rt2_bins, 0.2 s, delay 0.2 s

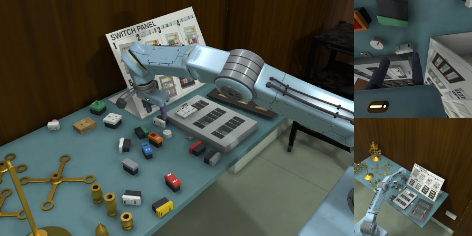R 742 146 881, 1 -18 -98, 100 10 -1, 53. Camera 52 750 1475, 57 -60 -57, -73 -69 0

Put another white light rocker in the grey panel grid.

0 128 129 122 97 124 129 68
